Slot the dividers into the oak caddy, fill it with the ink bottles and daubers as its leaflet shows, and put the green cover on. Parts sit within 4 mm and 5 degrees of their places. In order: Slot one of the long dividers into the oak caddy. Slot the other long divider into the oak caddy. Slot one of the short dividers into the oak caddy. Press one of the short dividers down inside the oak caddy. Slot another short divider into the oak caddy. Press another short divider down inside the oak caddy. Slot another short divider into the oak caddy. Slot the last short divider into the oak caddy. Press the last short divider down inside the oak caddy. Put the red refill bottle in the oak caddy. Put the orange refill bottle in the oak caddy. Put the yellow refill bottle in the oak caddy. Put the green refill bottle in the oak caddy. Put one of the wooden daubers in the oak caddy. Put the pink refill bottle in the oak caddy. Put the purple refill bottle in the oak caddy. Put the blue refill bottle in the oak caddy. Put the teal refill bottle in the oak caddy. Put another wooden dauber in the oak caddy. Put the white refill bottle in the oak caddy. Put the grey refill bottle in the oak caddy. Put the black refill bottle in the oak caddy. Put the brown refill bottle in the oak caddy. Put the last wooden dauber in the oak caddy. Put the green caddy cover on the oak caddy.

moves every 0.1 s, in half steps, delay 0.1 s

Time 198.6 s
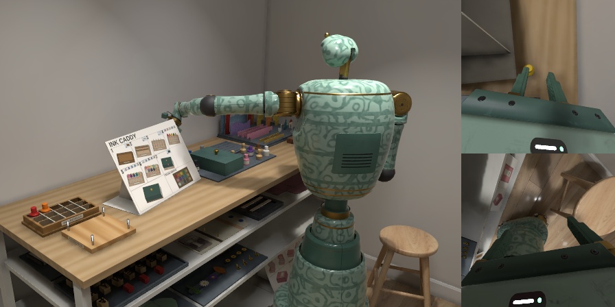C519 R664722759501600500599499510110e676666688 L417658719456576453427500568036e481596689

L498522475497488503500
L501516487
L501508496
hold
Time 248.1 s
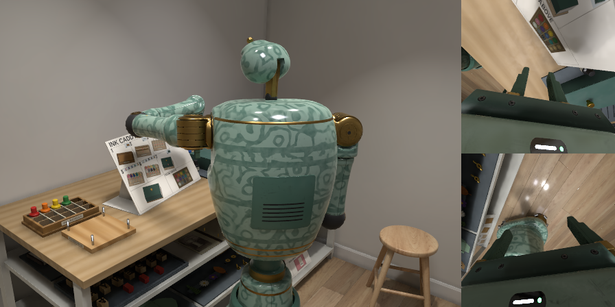C519 R578722648501600500599499512110e591666577 L469647674503600499482501598036e418597617

L579514573501480501500
L576518568500482503500
L569524561502486504500
L548536545503490503500
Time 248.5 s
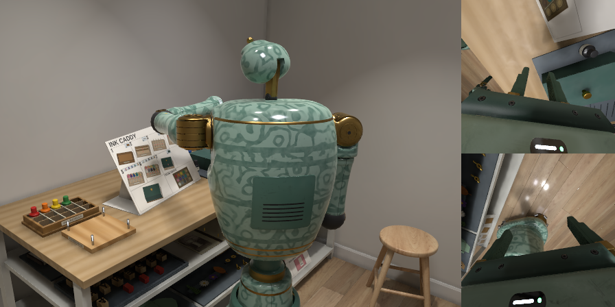C519 R578722648501600500599499512110e591666577 L488652690500600499467501594036e443598634

L527544527503494500500
L509536514503496500500
L500524506
L497512500
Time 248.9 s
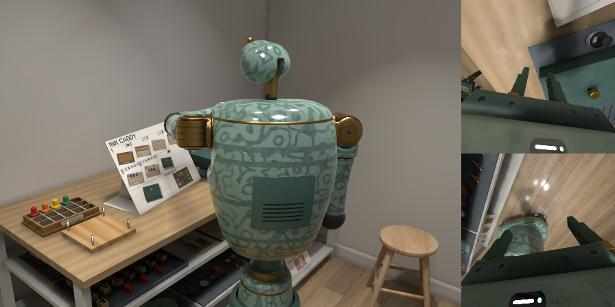C519 R578722648501600500599499512110e591666577 L492659694500600499464501593036e450602636

hold
hold
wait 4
L499500499
hold
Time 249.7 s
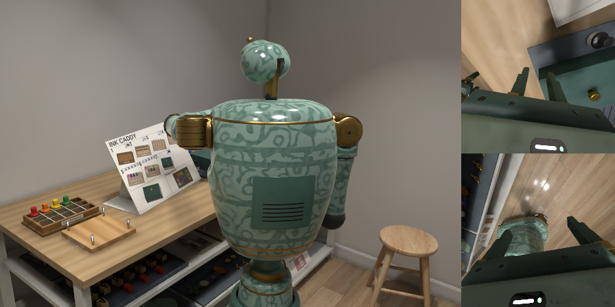C519 R578722648501600500599499512110e591666577 L491660694500600500464500593036e449603635

hold
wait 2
B502498500
B506495500
B509492500
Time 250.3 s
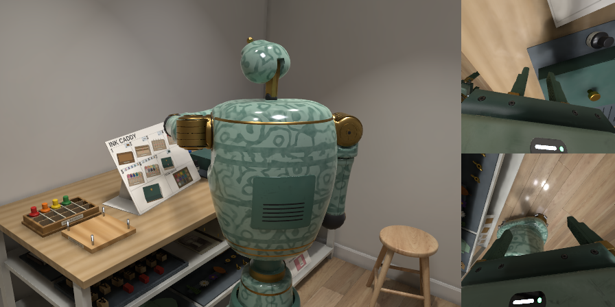C519 R578722649501600500599499512110e592666578 L492660695500600500464500593036e450603637

B511489499
L500498500 B514487499
B517485499
B519483499
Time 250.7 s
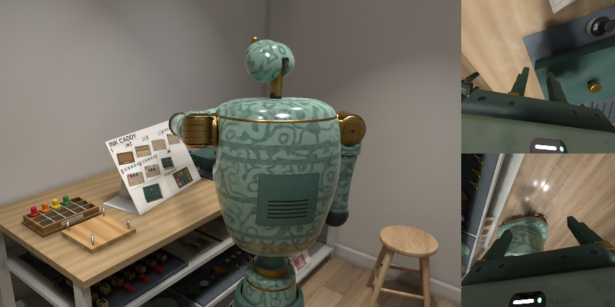C519 R583722655501600500599499512110e596666584 L497660702500600500464500593036e455603643

B521481499
B523479499
B525477499
B527476499
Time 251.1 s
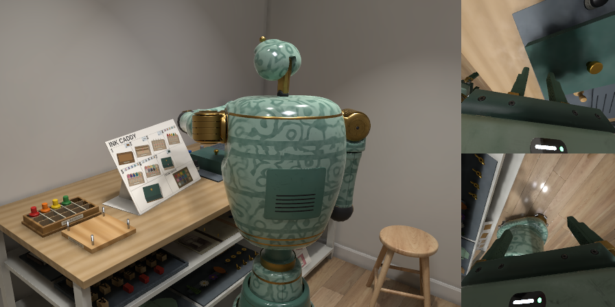C519 R591722666501600500599499511110e604666595 L505660713500600500464500593036e463603654

B527475499
B528474499
B529474499
B529473498
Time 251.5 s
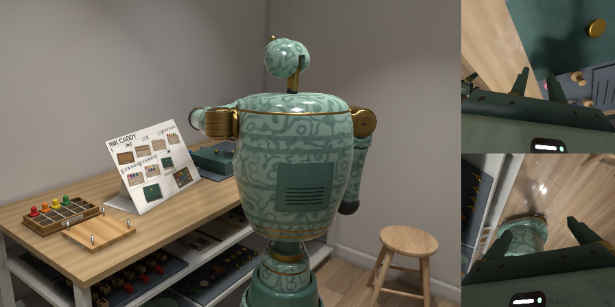C519 R600722677501600500599499511110e611666605 L514660725500600500465500594036e470603664

B528473498
B528474499
B528475499
B527476499
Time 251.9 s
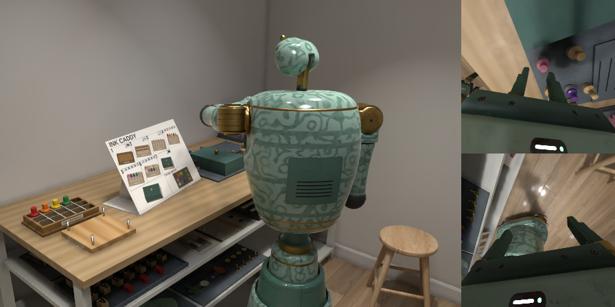C519 R610722691501600500599499511110e621666618 L524660738500600500465500594036e480603678

B525477499
B523479499
B522480499
B519482499
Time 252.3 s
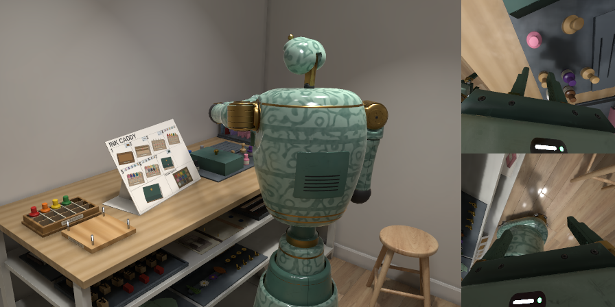C519 R620722703501600500599499510110e632666632 L534660751500600500465500594036e491603693

B517485499
B515487499
B512489499
B509492500
